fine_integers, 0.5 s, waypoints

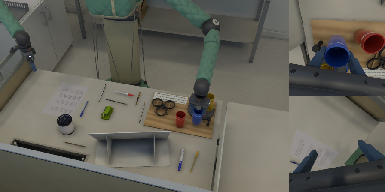R 563 -423 221, 0 0 -100, -78 -63 0, 110. L 738 668 129, 0 0 -100, -28 -96 0, 56. Base. Camera 1947 600 1519, -68 -14 -72, -17 98 -3
56340,-42323,22078,-28311,13590,-4,11000,73798,66772,12914,-31070,4473,-10,5650,0,0,0

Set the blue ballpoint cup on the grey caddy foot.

56227,-42342,22142,-28334,13479,-31,11000,65746,66377,20914,-30993,-5120,49,4653,1,-6,-4
